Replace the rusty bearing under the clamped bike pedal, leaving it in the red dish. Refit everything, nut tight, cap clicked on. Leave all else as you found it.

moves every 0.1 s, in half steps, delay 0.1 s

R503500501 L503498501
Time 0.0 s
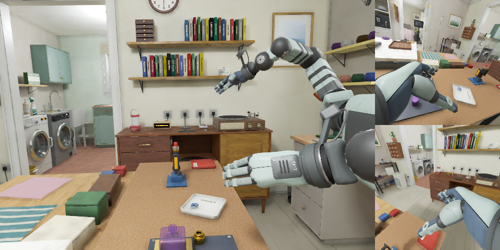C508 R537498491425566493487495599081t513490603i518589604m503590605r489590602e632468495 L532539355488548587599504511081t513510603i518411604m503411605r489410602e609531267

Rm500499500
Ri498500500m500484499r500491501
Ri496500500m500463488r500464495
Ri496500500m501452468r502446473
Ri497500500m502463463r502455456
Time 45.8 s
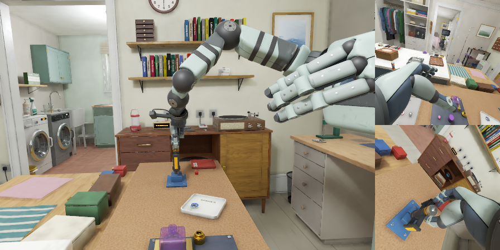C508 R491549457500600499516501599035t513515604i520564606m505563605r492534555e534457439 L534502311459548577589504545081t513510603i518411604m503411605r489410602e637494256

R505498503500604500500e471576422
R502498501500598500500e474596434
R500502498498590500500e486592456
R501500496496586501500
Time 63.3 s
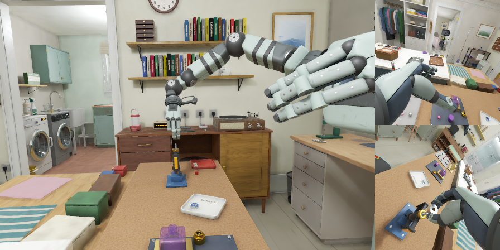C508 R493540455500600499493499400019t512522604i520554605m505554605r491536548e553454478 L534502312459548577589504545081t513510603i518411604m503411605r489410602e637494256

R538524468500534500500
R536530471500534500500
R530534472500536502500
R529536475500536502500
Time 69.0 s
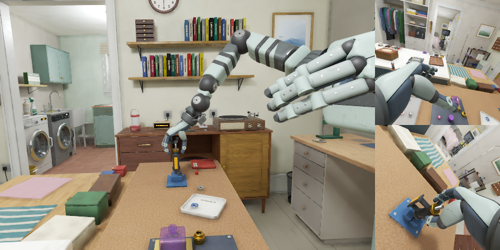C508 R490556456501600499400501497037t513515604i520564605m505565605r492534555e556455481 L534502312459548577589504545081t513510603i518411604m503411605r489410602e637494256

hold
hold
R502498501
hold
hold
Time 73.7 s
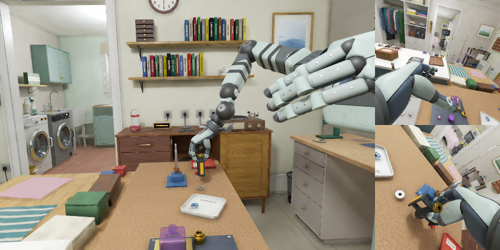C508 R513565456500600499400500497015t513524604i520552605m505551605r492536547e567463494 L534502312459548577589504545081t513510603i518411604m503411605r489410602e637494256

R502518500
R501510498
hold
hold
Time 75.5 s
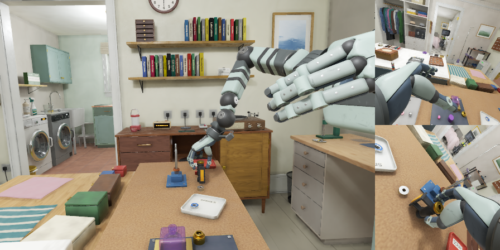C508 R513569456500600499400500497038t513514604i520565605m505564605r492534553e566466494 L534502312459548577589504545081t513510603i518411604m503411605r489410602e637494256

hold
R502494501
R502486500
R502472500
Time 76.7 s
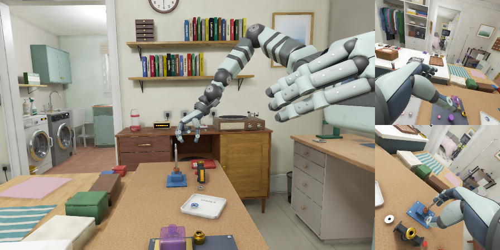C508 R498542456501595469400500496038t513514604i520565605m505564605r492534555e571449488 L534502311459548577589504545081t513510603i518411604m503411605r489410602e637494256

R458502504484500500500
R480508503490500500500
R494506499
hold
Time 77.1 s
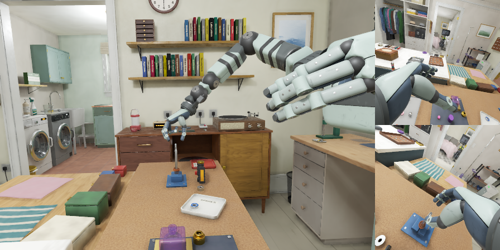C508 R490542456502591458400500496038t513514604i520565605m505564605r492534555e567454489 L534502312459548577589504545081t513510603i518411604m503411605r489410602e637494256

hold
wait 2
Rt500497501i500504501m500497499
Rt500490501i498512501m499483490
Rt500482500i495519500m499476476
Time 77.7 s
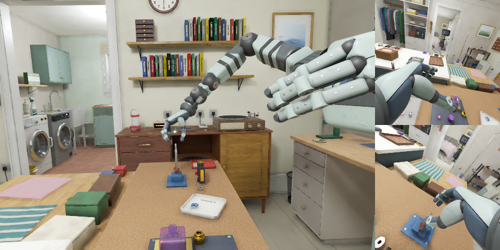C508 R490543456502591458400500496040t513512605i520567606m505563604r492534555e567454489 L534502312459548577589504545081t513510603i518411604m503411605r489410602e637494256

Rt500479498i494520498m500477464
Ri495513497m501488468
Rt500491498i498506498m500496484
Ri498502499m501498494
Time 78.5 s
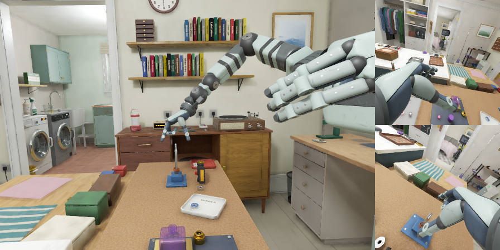C508 R490542456502591459400500496059t512489603i513586605m505537563r492534555e567454489 L534502312459548577589504545081t513510603i518411604m503411605r489410602e637494256

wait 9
R502500500t500503501i500499500
R502508500t500508501i500496500
R504520499t500511497i500493496
R504530499t500512492i500493492
R502540500t500511488i500493489
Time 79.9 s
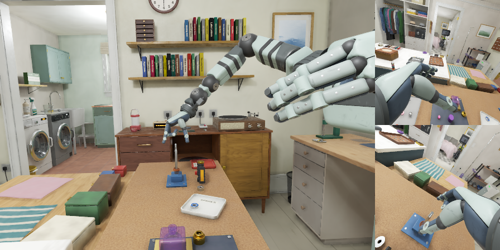C508 R490546456502591459400500496046t513499603i513578606m505537563r492534555e566456490 L534502312459548577589504545081t513510603i518411604m503411605r489410602e637494256

R502544500t500510489i500494488
R502544500t501510493i501492492
R502546500t500504497i500496496
R502546500t500503499i500496499
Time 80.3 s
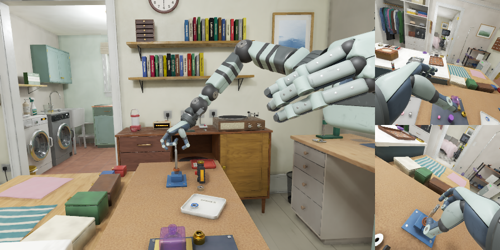C508 R490556456502591458400500496028t513512591i513568592m505537563r492534555e561463490 L534502312459548577589504545081t513510603i518411604m503411605r489410602e637494256

R502546500t500502500i500499500
R502546500t500504499i500496499m500500499
R502544500t500501500i500499500
R502538501t500501499i500497499
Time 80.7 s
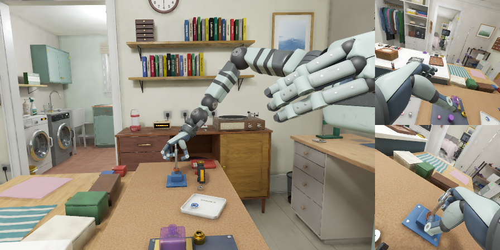C508 R490568456502591458400500497023t513515590i513565591m505537562r492534555e557470489 L534502312459548577589504545081t513510603i518411604m503411605r489410602e637494256

R502530500t500505499i501494499m500500498r500500498
R502520500t500499500i500499500m500500501r500500501
R502510500t500503500i500496500m500499500r500500499
Rt500498501i499503501m500500501r500500501
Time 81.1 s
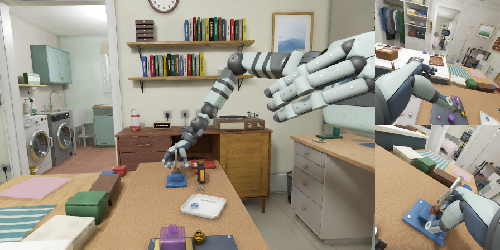C508 R490573456502591459400500497020t513516590i514562591m505537562r492534555e555474488 L534502312459548577589504545081t513510603i518411604m503411605r489410602e637494256

hold
hold
Ri500501500
hold
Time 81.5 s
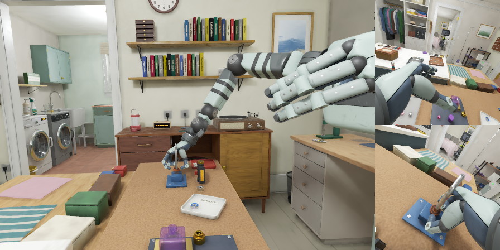C508 R490573456501591459400500497022t513515591i513564592m505537562r492534555e555474488 L534502312459548577589504545081t513510603i518411604m503411605r489410602e637494256

hold
R502502500500500510500
R502506500499500523500
R504508501498500527500
R502508501500500525500
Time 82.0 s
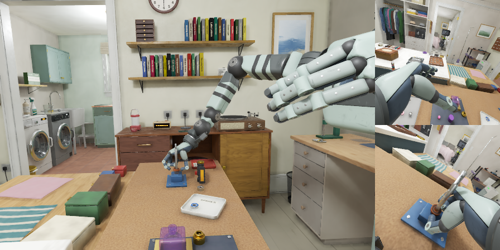C508 R489574455489590458401487497023t513515591i513564592m505537562r492534555e557478490 L534502312459548577589504545081t513510603i518411604m503411605r489410602e637494256

R502504501499500515500
hold
hold
R502500500
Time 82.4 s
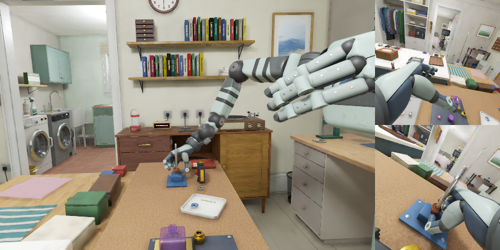C508 R489574456484589458402480497023t513515591i513564592m505537562r492534555e557480491 L534502312459548577589504545081t513510603i518411604m503411605r489410602e637494256

hold
hold
Rt501504500i500496500
Rt501505500i501495500
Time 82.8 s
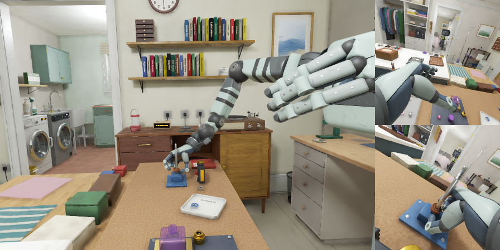C508 R489575456484589458402480497022t513516591i513563592m505537562r492534555e557480491 L534502312459548577589504545081t513510603i518411604m503411605r489410602e637494256

Ri501495500
Ri501495500
Rt500502500i500495500
Rt499497499i500495500
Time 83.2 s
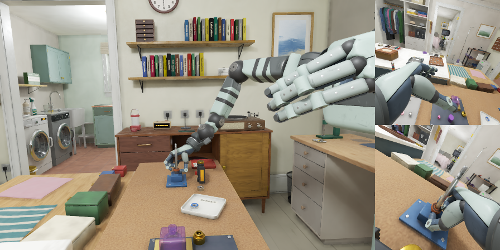C508 R489575456484589458402480497014t514520591i515557592m505537562r492534555e557480491 L534502312459548577589504545081t513510603i518411604m503411605r489410602e637494256

Rt500497499i501495500
Ri501495500
Rt501504499i501495498
Rt501517495i502486491m500500498r500500498
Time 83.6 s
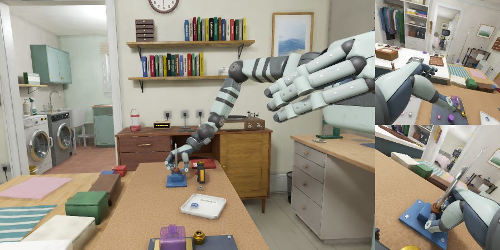C508 R489575456484589458402480497014t514518590i515553592m505537562r492534555e557480491 L534502312459548577589504545081t513510603i518411604m503411605r489410602e637494256

Rt503526489i505479484m500500497
Rt503527487i506477482r500500497
R502496500501500496500t504526486i506476482m500500497
R502494500501500487500t504527485i506475482r500500498
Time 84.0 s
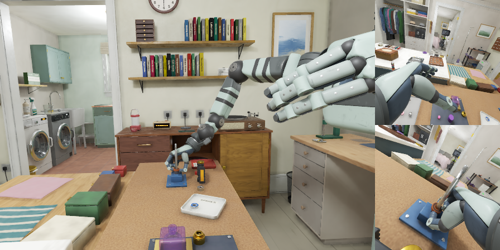C508 R489575456485590458402482497009t514523590i515552590m505537559r492534552e557480490 L534502312459548577589504545081t513510603i518411604m503411605r489410602e637494256

R502492500501500479500m500500497r500500498
R500490500500500473500r500500498
R500486500501500479500
R500480498t503526482m500500498r500500498
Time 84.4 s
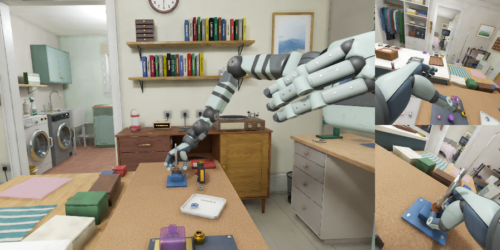C508 R490574456501591459400499496009t514523592i515552591m505537556r492534550e555475488 L534502312459548577589504545081t513510603i518411604m503411605r489410602e637494256

R501478498500500498500
R502478500
R500480500i506474480m500501498r500501498
hold
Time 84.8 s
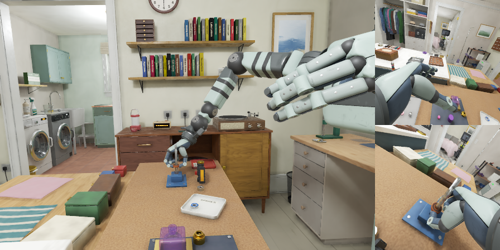C508 R490570456501591458400500496008t514524591i515552591m505537554r492534548e556472488 L535502312459548577589504545081t513510603i518411604m503411605r489410602e637494256

hold
hold
Rr500501499
R500494500
R502484500e508498506
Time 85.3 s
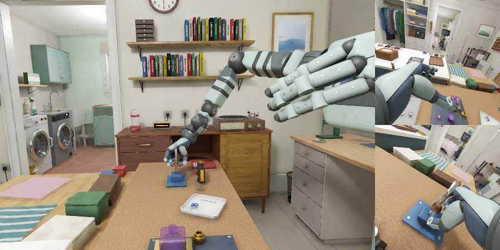C508 R490570456502591458400500496009t514524591i515552591m505538553r492536547e556471488 L534502312459548577589504545081t513510603i518411604m503411605r489410602e637494256

R502472500
R502464500
R502458500
R502456500
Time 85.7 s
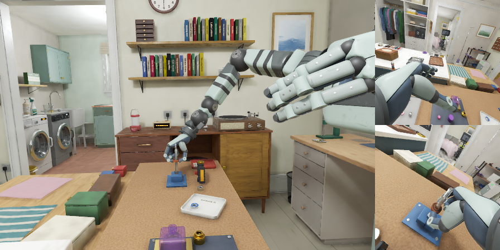C508 R490564456502591458400500496009t514524591i515553591m505538553r492536546e560467490 L534502312459548577589504545081t513510603i518411604m503411605r489410602e637494256

R502456500
R502458500
R502458500
R502460500
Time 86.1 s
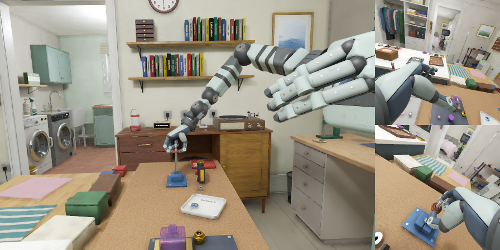C508 R490555456501591458400500496009t514524591i515553591m505538553r492536546e563461490 L534502312459548577589504545081t513510603i518411604m503411605r489410602e637494256

R502466500
R504472499
R504480499
R502484500t504525481i506474481
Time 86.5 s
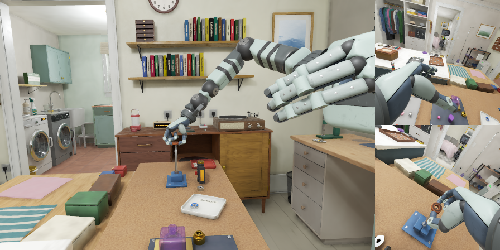C508 R490548455501591458400500496009t514524591i515553591m505538553r492536546e565457490 L534502312459548577589504545081t513510603i518411604m503411605r489410602e637494256

R502488501
hold
hold
hold
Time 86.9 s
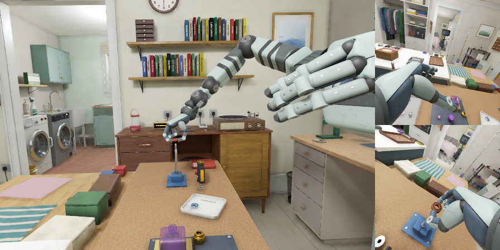C508 R490546456502591459400500496008t516526590i514554592m505538553r492536546e566456490 L534502312459548577589504545081t513510603i518411604m503411605r489410602e637494256

R502490500t500519487i506475483
R505480503t499514492i505477486
R515480519502500501500t498508497i504480489
R528488539506502501500t498505499i504482490
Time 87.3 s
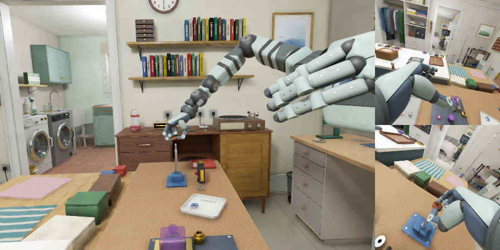C508 R491544456502591459400500496007t516528587i514556594m505538553r492536546e568454490 L534502312459548577589504545081t513510603i518411604m503411605r489410602e637494256

R539502561508500500500t497504499i503484491
R547516575508500500500t498504498i503485492e516484498
R549528579508500500500i503487493e494480485
R549536579510500500500t499505497i502488494e482488484
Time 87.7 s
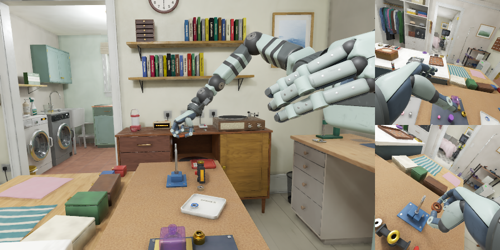C508 R499546471501593464400500497009t514524590i514554593m505538553r492536546e572451490 L535502312459548577589504545081t513510603i518411604m503411605r489410602e637494256

R549542577510500500500i502489494e485506497
R548546575510500500500t500504498i502489495e499524513
R548554571511500502500
R545562568511500502500i502490495
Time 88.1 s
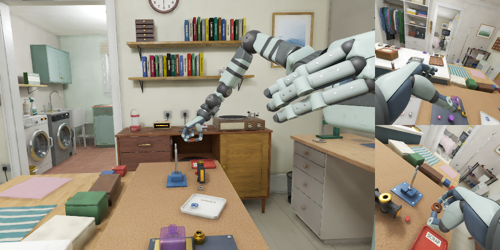C508 R509556487501596471400500497010t513524590i515554593m505538553r492536546e572455492 L534502311459548577589504545081t513510603i518411604m503411605r489410602e637494256

R539570561510500500500
R533576552510500500500
R525576535508500500500
R515570521508500500500
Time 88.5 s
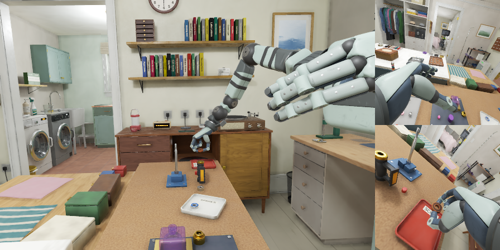C508 R517572500501598479400500497010t513524590i515554593m505538553r492536546e573468498 L534502312459548577589504545081t513510603i518411604m503411605r489410602e637494256

R509554510
R505538503
R501522498
R501514498
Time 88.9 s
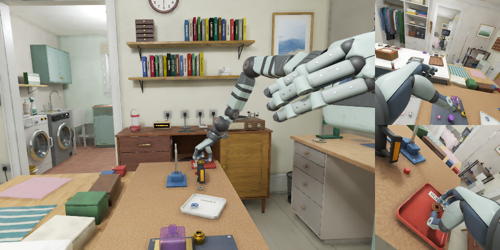C508 R519583503501598481400500496010t513524590i515554593m505538553r492536546e575477501 L534502312459548577589504545081t513510603i518411604m503411605r489410602e637494256

hold
R504506499502500500500
hold
hold
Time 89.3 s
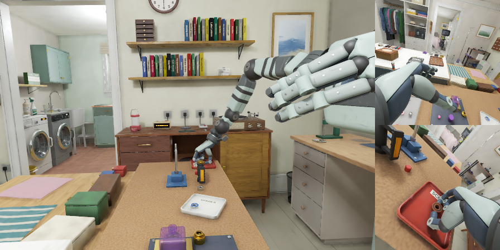C508 R518584502500598482400499496010t513523590i515553592m505538553r492536546e575478501 L534502311459548577589504545081t513510603i518411604m503411605r489410602e637494256

Rt500503499i501493498
Rt500501500i500498500
R502504500t500499500i500500501
Ri500501500
Rt500499500
Rt500499500i500501500
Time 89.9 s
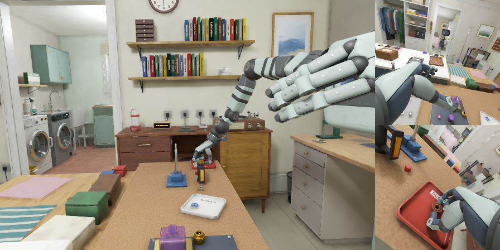C508 R518584502500598482400500496011t513522590i515555591m505538553r492536546e575478501 L534502312459548577589504545081t513510603i518411604m503411605r489410602e637494256

Rt499496500i499503500
Rt499492500i499509500m500499503r500499503
Rt499490501i498511500m500499506r500499504
Rt500491501i498510500m500498506r500500505
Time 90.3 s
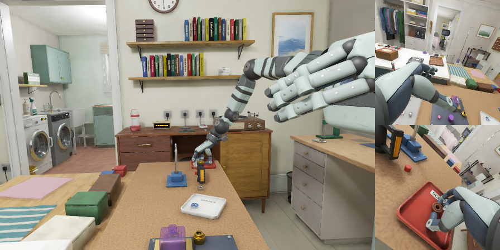C508 R518584502500598482400500496017t513518589i515559591m505537554r492535548e575478501 L534502312459548577589504545081t513510603i518411604m503411605r489410602e637494256

Rt500492502i498507501m500499506r500499505
Rt501498501i500500501m500500505r500499505
R508502498i500497500
R508492498t500503500i501493499m500501500r500500501
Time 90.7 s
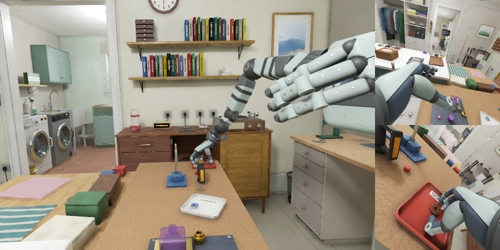C508 R518584502501598482400500496024t513514590i513566592m505536561r492534554e575477501 L534502312459548577589504545081t513510603i518411604m503411605r489410602e637494256

R506474499t500506499i501491498m500500497r500500498
R500446492500496502500t500507499
R497428478502492501500t501506499i501495499m500500497r500500498e487432478
R494428450502488500500t500497501i499505502m500500503r500500502
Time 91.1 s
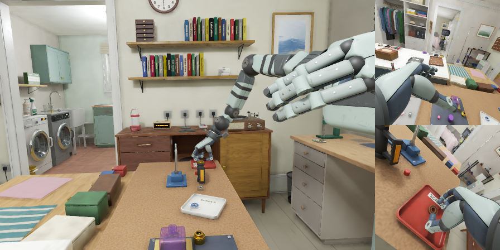C508 R518576501501598483400500494015t513520590i514557590m505536559r492534553e572467497 L534502312459548577589504545081t513510603i518411604m503411605r489410602e637494256

R492438424504484499500i499506502
R491452408504484501500
R486464398504482501500
R486474396504482501500
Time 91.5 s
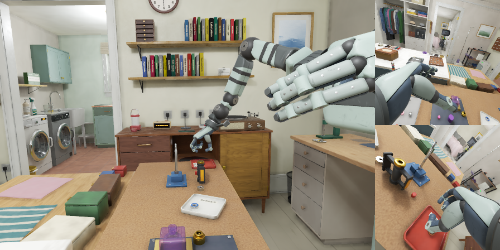C508 R516564484502599486401500483021t513516591i514562592m505536562r492534555e567454489 L534502312459548577589504545081t513510603i518411604m503411605r489410602e637494256

R487480394504482501500
R487486394504482501500
R487490394504482501500e467488467
R487496392504482501500
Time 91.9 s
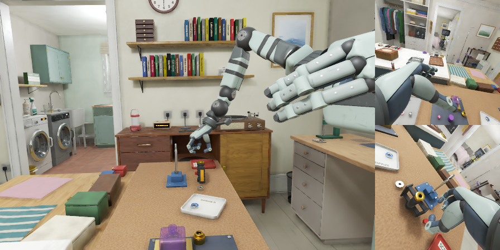C508 R513560461503599490405500469021t513516591i514563592m505536563r492534555e560449481 L534502312459548577589504545081t513510603i518411604m503411605r489410602e637494256

R487500392503482503500
R485504395503484503500
R485506395505484503500
R487512394504482501500
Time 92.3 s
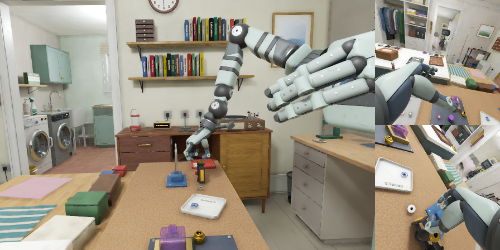C508 R509561437503600494410500457021t513516591i514563592m505536563r492534555e549449469 L534502312459548577589504545081t513510603i518411604m503411605r489410602e637494256

R486518396502482501500
R487526400503482503500
R488534406503482503500
R492544422503484503500
